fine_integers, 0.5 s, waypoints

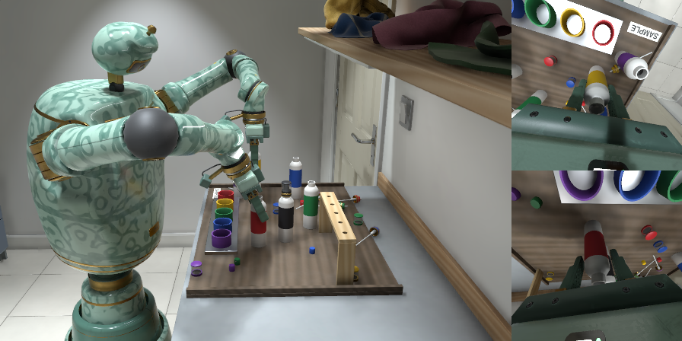R 466 -44 99, 36 20 -91, -49 87 0, 48. L 388 207 144, 1 0 -100, -30 95 0, 37. Base. Camera 715 -1080 570, -23 92 -32, 97 24 0
46618,-4355,9932,-6955,26361,1497,4802,38827,20705,14397,-4836,30977,51,3715,0,0,0

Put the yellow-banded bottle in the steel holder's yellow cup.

46617,-4388,9932,-6952,26358,1506,4802,32527,10938,15886,2019,31319,-37,3250,6,9,-4
